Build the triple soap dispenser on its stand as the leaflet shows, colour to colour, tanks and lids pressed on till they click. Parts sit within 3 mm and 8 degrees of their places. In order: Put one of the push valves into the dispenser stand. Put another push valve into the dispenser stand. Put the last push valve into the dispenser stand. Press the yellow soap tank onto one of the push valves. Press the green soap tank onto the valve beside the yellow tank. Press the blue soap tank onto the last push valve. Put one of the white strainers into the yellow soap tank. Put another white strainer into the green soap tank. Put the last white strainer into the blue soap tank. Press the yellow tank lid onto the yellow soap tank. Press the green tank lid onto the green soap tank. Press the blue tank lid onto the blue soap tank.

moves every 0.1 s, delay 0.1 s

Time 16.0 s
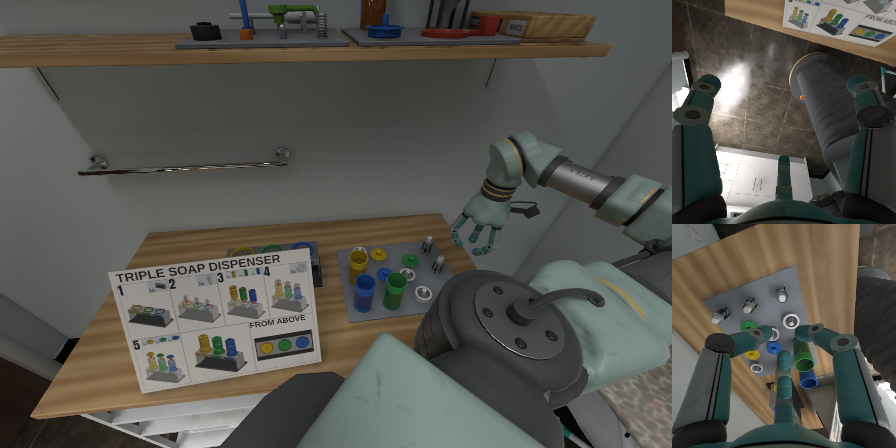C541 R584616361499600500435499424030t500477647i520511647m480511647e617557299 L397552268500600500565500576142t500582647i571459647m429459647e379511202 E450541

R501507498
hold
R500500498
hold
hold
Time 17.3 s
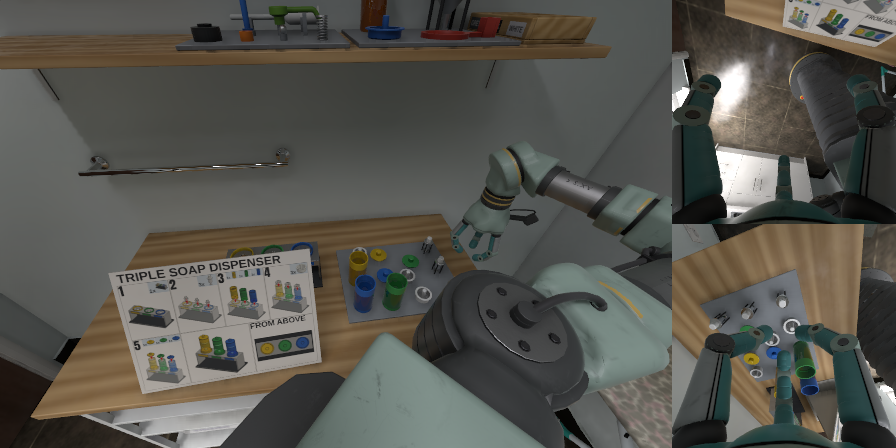C541 R585620361500600500435500424030t500477647i520511647m480512647e617560298 L398553268500600500565500576142t500582647i571459647m429459647e379511202 E450541

R501508499
R501518499
R502533500
R502542500e497522503
R503543500
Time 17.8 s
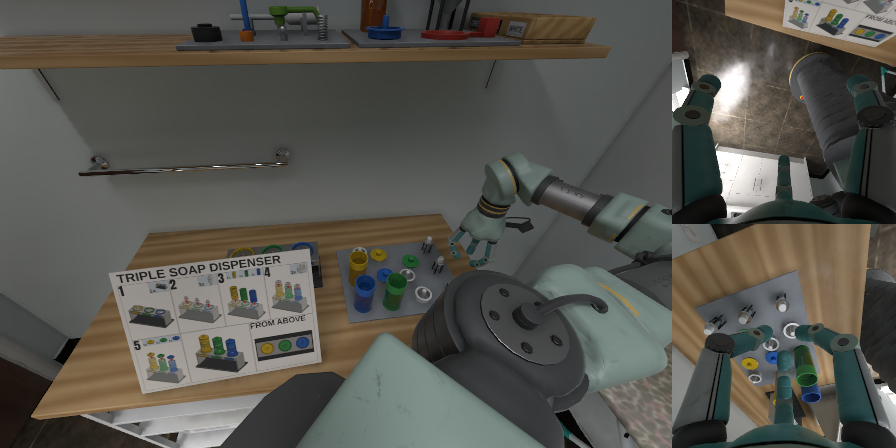C541 R585628361500600500435500424030t500477647i520512647m480512647e617562298 L398553268500600500565500576142t500582647i571459647m429459647e379511202 E450541

R502537500
R502525499
R501516499
R500509499
R500505499
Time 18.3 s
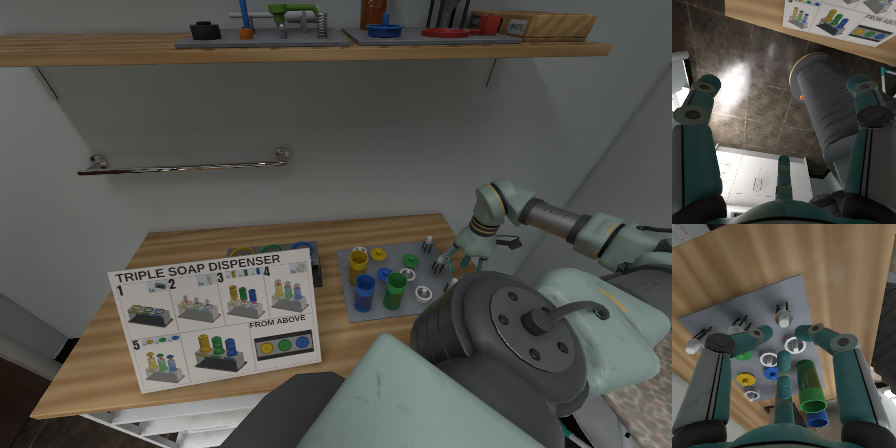C541 R586641361500600500435500424030t500477647i520512647m480512647e616568299 L397552268500600500565500576142t500582647i571459647m429459647e379511202 E450541

R500502499
hold
hold
hold
R501505498
R501512499
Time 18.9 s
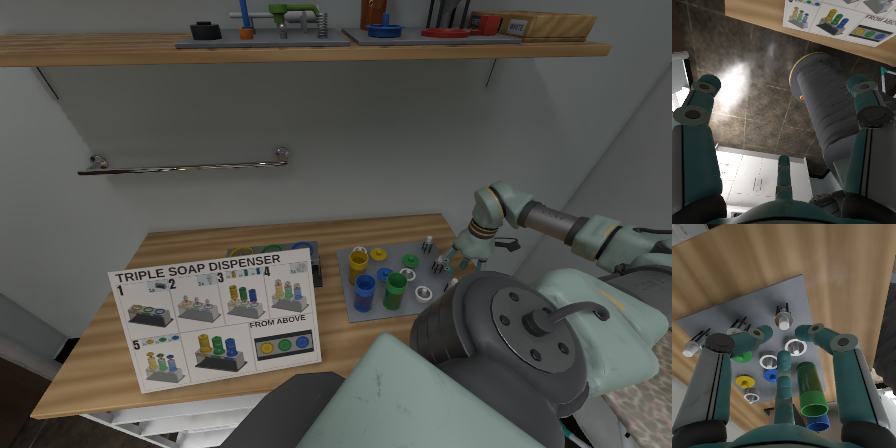C541 R586642362500600500435500424030t500477647i520512647m480512647e616569299 L398552268500600500565500576142t500582647i571459647m429459647e379511202 E450541

R501519499
R500522499e496514503
R500522499e496515502
R500520499
R500512498
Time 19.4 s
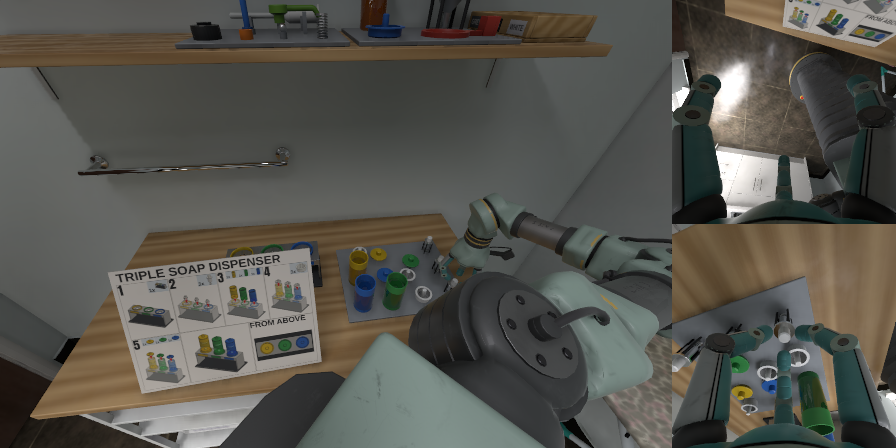C541 R586651362500600500435500424030t500477647i520512647m480512647e615574300 L398552268500600500565500576142t500582647i571459647m429459647e379511202 E450541

R500505498
hold
Rt500505500i496498500m504498500
Ri495497500m505497500
Rt500506500
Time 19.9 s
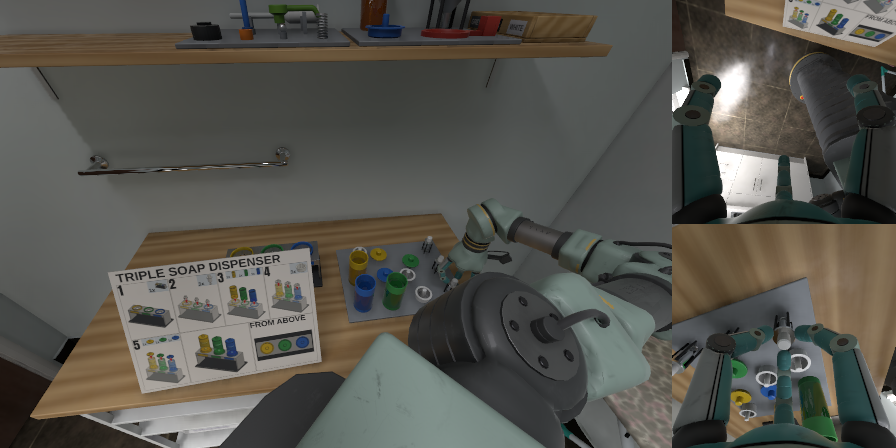C541 R586654362500600500435500424027t500479647i519511647m481511647e614575300 L398552268500600500565500576142t500582647i571459647m429459647e379511202 E450541

Rt500506500i495497500m505497500
Rt500505500i495497500m505497500
Rt500505500i495497500m505497500
Rt500506500i495497500m505497500
Rt500504498i495497497m505497497
